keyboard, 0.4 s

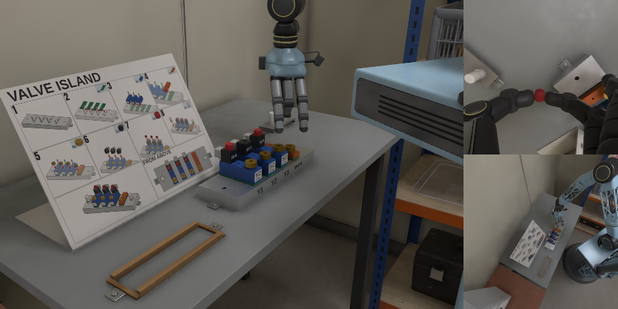R 131 366 1137, 0 100 1, 11 1 -99, 14, tips 0 -21 158, 30 105 171, 0 16 160, -30 106 171. Base. Camera 460, 0 39 92, 100 1 0

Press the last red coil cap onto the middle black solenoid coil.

> a43 r19 s79 q11 x14
